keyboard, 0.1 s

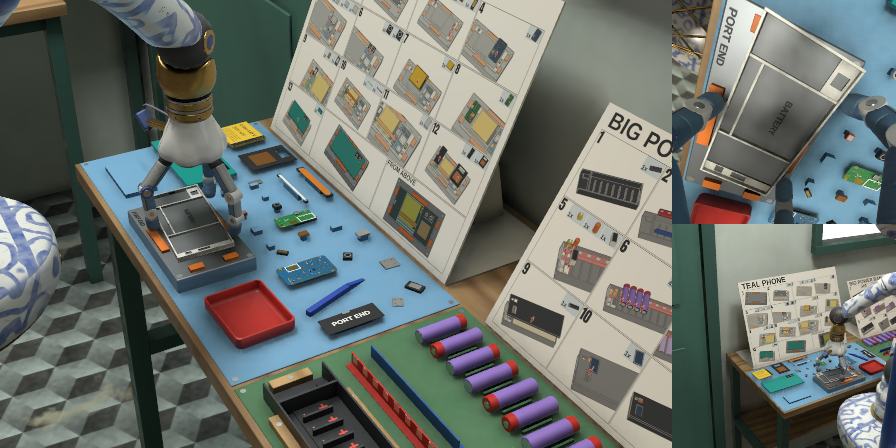R -191 676 1103, 0 100 0, 92 0 40, 109, tips 0 -64 147, 53 30 147, -54 31 147. Base. Camera 717, 0 53 85, 100 0 0

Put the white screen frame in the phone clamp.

> x8 thumb 0 -1 0
